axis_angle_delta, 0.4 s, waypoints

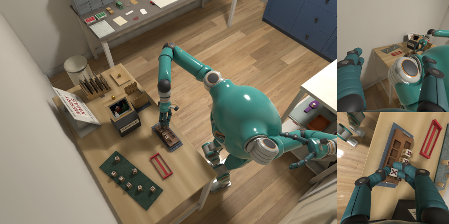R 402 -137 77, 13 43 -89, 70 59 39, 7, tips 0 -13 145, 12 8 144, -12 16 147. L 0 302 311, 94 -32 -9, -32 -95 -2, 126, tips 0 75 145, 12 -74 147, -12 -74 147. Base. Camera 586 529 1245, -16 -53 -84, -94 33 -3

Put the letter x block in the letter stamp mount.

right position: 0.0 0.0 -0.4; gripper: 0.0; thumb: 0.0 0.5 -0.2; index: 0.0 0.0 0.0; middle: 0.0 -1.0 -0.3
left position: 0.0 0.0 0.0
base: 0.0 0.0 0.0
